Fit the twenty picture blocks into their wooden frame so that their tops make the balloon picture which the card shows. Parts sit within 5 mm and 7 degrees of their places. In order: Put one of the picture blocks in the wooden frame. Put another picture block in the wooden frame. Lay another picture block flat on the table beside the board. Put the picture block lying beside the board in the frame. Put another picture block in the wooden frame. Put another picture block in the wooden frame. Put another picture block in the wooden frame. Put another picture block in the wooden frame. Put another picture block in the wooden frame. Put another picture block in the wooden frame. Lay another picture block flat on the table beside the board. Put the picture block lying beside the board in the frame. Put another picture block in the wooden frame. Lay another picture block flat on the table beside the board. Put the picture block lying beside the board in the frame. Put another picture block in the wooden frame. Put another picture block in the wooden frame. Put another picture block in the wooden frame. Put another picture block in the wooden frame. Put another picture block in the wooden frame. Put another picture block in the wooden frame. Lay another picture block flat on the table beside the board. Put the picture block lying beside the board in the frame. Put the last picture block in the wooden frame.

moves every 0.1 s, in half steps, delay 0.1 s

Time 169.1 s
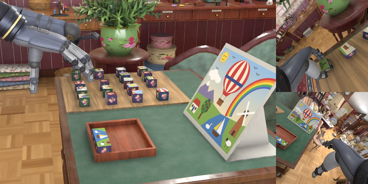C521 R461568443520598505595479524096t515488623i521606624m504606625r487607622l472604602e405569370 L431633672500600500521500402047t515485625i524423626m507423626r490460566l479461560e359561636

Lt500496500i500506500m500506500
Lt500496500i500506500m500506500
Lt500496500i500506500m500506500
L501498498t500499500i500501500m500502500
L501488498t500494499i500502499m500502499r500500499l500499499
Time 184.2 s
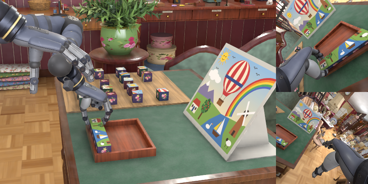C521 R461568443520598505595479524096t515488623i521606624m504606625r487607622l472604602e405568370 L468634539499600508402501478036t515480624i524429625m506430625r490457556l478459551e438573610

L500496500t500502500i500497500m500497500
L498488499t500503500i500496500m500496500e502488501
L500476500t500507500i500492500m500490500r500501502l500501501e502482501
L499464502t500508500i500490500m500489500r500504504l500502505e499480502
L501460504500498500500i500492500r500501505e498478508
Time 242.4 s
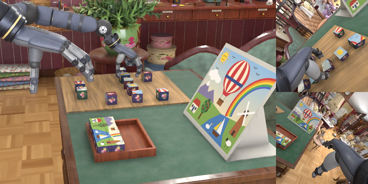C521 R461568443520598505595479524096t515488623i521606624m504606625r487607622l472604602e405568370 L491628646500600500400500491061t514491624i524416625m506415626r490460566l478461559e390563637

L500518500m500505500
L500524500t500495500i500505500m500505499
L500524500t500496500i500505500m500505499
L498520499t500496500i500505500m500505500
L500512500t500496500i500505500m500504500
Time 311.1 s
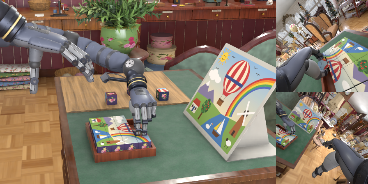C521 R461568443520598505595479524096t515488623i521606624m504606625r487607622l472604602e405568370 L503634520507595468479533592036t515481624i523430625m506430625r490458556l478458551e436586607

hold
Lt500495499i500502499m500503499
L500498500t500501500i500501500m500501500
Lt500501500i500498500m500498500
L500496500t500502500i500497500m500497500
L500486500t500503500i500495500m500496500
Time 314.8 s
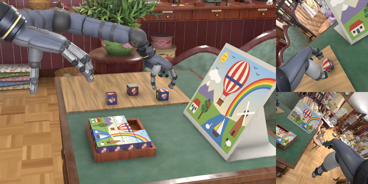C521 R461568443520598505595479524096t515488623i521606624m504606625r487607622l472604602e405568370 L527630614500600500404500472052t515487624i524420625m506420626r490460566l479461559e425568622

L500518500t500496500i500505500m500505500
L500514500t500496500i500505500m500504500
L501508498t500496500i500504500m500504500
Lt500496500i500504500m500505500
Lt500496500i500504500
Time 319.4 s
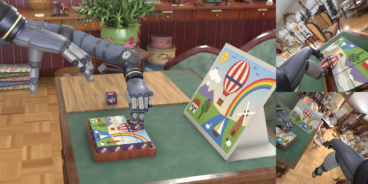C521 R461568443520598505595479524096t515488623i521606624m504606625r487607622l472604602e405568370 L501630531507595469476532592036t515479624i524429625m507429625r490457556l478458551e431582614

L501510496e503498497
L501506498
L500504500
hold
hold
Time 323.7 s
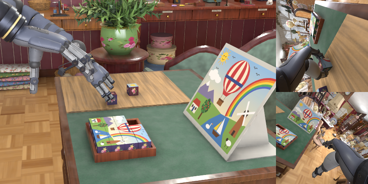C521 R461568443520598505595479524096t515488623i521606624m504606625r487607622l472604602e405568370 L474636601558580517472500596040t515483625i524427626m507428626r490460566l478460559e375559638

L500498500t500499500i500506500m500501500
L498488499t500498500i500501500m500502499
L498474499t500493499i499502499m500504498r500500499l501500499
L501448498t501488498i499504499m499506498r500500497l501500497
L501428496499500502500t501488498
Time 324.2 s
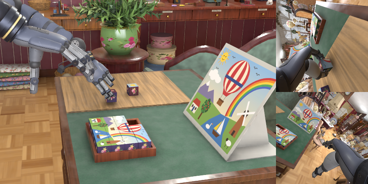C521 R461568443520598505595479524096t515488623i521606624m504606625r487607622l472604602e405568370 L474632601558580517472500596037t515482625i524430625m507431625r490460566l479460559e374558638

L504434493497500512500t501488498i500506499m500506498r500500497
L508454486494500521500t500489498r500500497l501500498
L514476477491500533500l501500498
L516490471489502542500r500500497l500500498
L519496468485502550500r500500497l500500498
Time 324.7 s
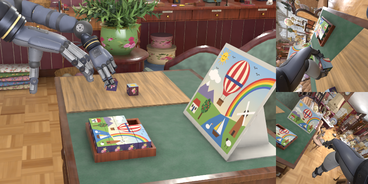C521 R461568443520598505595479524096t515488623i521606624m504606625r487607622l472604602e405568370 L475620597542590513473499596036t515481624i524431626m507431625r490460561l479460555e376557638

L520496464484500554500
L521498462485500554500r500499498l500499498
L521500462485502554500e600532475
L520500464485502554500e600526467
L520500464487502555500r500499499l500499499e598522460
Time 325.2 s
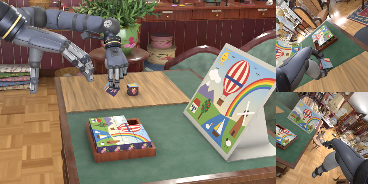C521 R461568443520598505595479524096t515488623i521606624m504606625r487607622l472604602e405568370 L479620586489599497474500597036t515482624i524431626m507431625r490459558l479459552e405568632

L521502462487502555500
L520502464486502552500
L517504467488500546500r499499499
L514506473492500539500
L507514481495500526500
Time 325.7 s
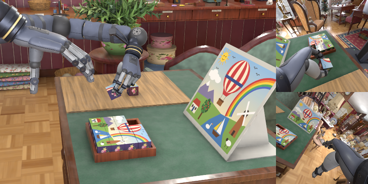C521 R461568443520598505595479524096t515488623i521606624m504606625r487607622l472604602e405568370 L482620576447584486475500597036t515482624i524431626m507431625r490458557l478458551e427575619

L505528489496500514500m499506499r500499499
L501554496498500506500
L500572500
L499562502
L500538500
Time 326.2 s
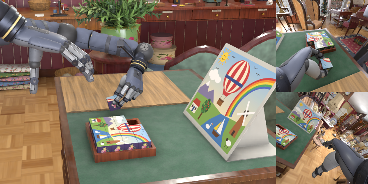C521 R461568443520598505595479524096t515488623i521606624m504606625r487607622l472604602e405568370 L482632575441580485475500597036t515482624i524431626m506431626r490457556l478458551e431580615

L500520500
L500514500
hold
L500502500
hold
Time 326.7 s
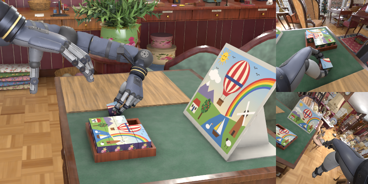C521 R461568443520598505595479524096t515488623i521606624m504606625r487607622l472604602e405568370 L482637575442580485475500597036t515482624i524431626m506431626r490457556l478458551e431583613

hold
L500498500t501494499i499503499m500503499
Lt499500500i500501500m500501500
L500498500t500501500i500498500m500498500
L500496500t500502500i500497500m500497500
L500486500t500503500i500496500m500496500e501488502
L500474500t500507500i500490500m500490500r500501502l500501502
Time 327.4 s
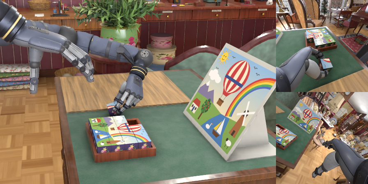C521 R461568443520598505595479524096t515488623i521606624m504606625r487607622l472604602e405568370 L482636575442580485475500597040t515484624i524429626m506429626r490457556l478458551e431582614

L498462499t500509500i500487500m500487500r500503503l500501504
L498458499501500498500t501505500m500490499r500502506l500501503
L498470499502500492500i500495500r500501504l501501505
L498486499504500485500
L496494501508500469500r500500502l501501504
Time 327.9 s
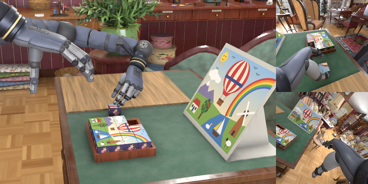C521 R461568443520598505595479524096t515488623i521606624m504606625r487607622l472604602e405568370 L482628575444582486475500597061t515492624i524415626m506416625r490460561l478460555e430578616

L492496500510500455500r500500502l500500502
L487496501512500447500r500500502
L487496501513500445500r500500502l500500501
L492498500513500452500r500500502
L494500498510500461500
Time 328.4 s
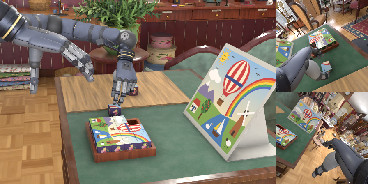C521 R461568443520598505595479524096t515488623i521606624m504606625r487607622l472604602e405568370 L482628575480598495475500597061t515491624i524415626m506415625r490460564l478461559e415573627

L496500499504500476500
L498500499501500488500
L498500499
hold
hold
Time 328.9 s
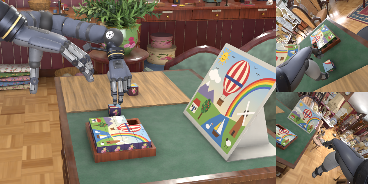C521 R461568443520598505595479524096t515488623i521606624m504606625r487607622l472604602e405568370 L482628575500600500475500597061t515491624i524415626m506415625r490460566l478461560e407571631

L500500500
L500502500t500496500i500503500m500504500
L498512499t500495500i500504500m500505500
L494522500i500504500m500505500
L496530501t500496500i500505500m500505500
L498530499t500496500i500505500m500505500
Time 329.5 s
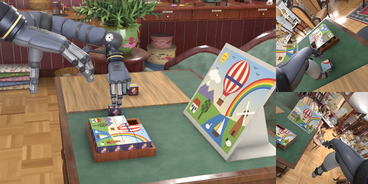C521 R461568443520598505595479524096t515488623i521606624m504606625r487607622l472604602e405568370 L481631575500600500475500597052t515487624i524419626m506420625r490460566l478461560e407572631

L500526500t500496500i500506500m500505500e507500498
L500518500t499496500i500506500m500505500
L500508500t499496500i500506500m500505500
Lt500496500i500506500m500505500
Lt500496500i500506500m500505500
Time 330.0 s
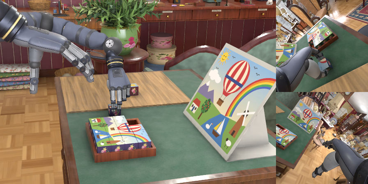C521 R461568443520598505595479524096t515488623i521606624m504606625r487607622l472604602e405568370 L481636575500600500475500597038t515482625i524428626m506428625r490460566l478461560e408572631

L500498500t500497499i499502499m500501499
L500490500t501492499i499503499m500502499r500500499l501500498
L500474500t501488498i499504499m500503499r500500497
L503446497m500504499l501500497
L507426488498502499500i499507499m500505499r500500497
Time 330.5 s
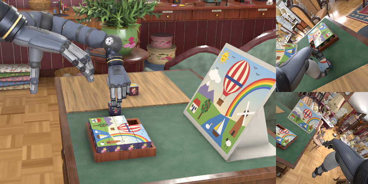C521 R461568443520598505595479524096t515488623i521606624m504606625r487607622l472604602e405568370 L481632575500600500475500597036t515480624i524429626m506429625r490460564l479461558e407572631

L517434467492502498500m500506498r500500497l501500497
L527456447486500498500r500500497
L539478425480500497500r500500497l500500498
L550492408477500494500r500499497l500500498
L551500402477500494500e557524464
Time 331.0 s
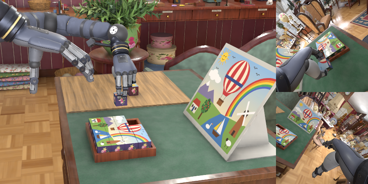C521 R461568443520598505595479524096t515488623i521606624m504606625r487607622l472604602e405568370 L488620562502599489476512596036t515480624i523430626m506430625r490460560l479461554e413572629

L548504407477500494500r500499498l500499498e554524463
L539506425481500495500
L527508447486498496500
L516506471493498496500r499499499l500499499
L505506489
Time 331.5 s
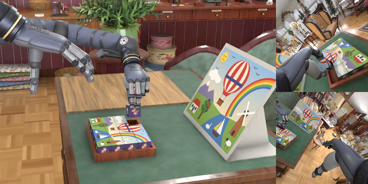C521 R461568443520598505595479524096t515488623i521606624m504606625r487607622l472604602e405568370 L498621541506596473476528593036t515480624i523430626m506430625r490459557l479460552e426578620

hold
Lr500498499l500499499
L500500500
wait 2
L500504500498502501500
L500510500497504503500
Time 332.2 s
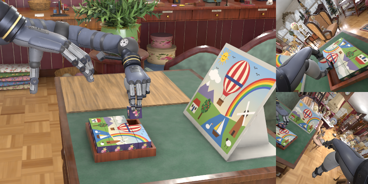C521 R461568443520598505595479524096t515488623i521606624m504606625r487607622l472604602e405568370 L499622540507596472476529593036t515480624i523430626m506430625r490457556l478458551e426579619

L500516500
L500518500
L496520499
L494520498
L496522499
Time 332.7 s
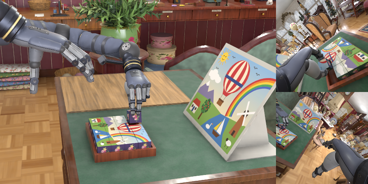C521 R461568443520598505595479524096t515488623i521606624m504606625r487607622l472604602e405568370 L498626540505595471478530593036t515480624i523430626m506430625r490457556l478458551e426582618

L498524499
L501522498
L501518496
L502514494
L502512494
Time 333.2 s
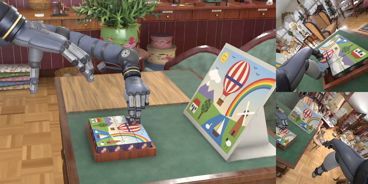C521 R461568443520598505595479524096t515488623i521606624m504606625r487607622l472604602e405568370 L498632540505596471478530593036t515480624i523430626m506430625r490457556l478458551e426584617

hold
L501504498
L500502500
hold
hold
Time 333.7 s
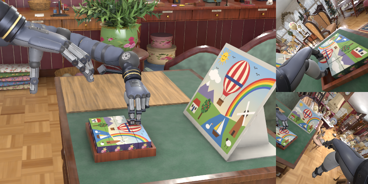C521 R461568443520598505595479524096t515488623i521606624m504606625r487607622l472604602e405568370 L499633539505595471478530593036t515481624i523430626m506430625r490457556l478458551e427585617

L500500500t500494499i500503499m500502499
L500498500t500501500i500501500m500501500
Lt500501500i500498500m500498500
L500496500t500502500i500497500m500497500
L500486500t500503500i500495500m500496500
L500474500t500507500i500489500m500492500r500501502l500501501
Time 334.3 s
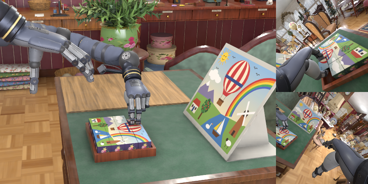C521 R461568443520598505595479524096t515488623i521606624m504606625r487607622l472604602e405568370 L499632539505596471478530593042t515483624i524427626m507427625r490457556l478458551e427584617

L500460500t500508500i500488500m500489500r500503503l501503503e500478506
L499452504r500501505l500501504e500474508
L500466516502500501500r500501503l501501503
L499486535504500501500i500499500r500499505l501501505
L499496564506498502500r500501505
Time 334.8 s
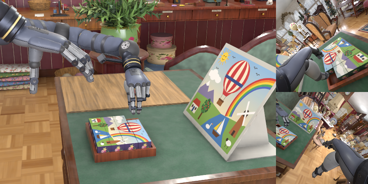C521 R461568443520598505595479524096t515488623i521606624m504606625r487607622l472604602e405568370 L498624541505596472478529593060t514491624i524415626m507416625r490459561l478460555e427580618

L498500591508498502500r500501505l500500504
L497500611510498503500r500500502l500500502
L496500621512498503500r500500501e469478525
L498500624514498504500e471476521
L498500624514498502500e477482517
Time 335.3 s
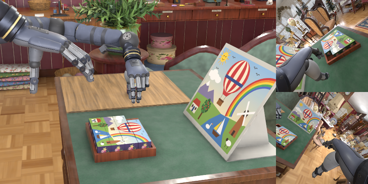C521 R461568443520598505595479524096t515488623i521606624m504606625r487607622l472604602e405568370 L498624572504598481475519595061t514492624i524415626m507416625r490460566l479461560e418575625

L498500624514498504500e482486512
L497500626512498503500
L497500626512498503500
L498500624514498504500
L497500617514498504500
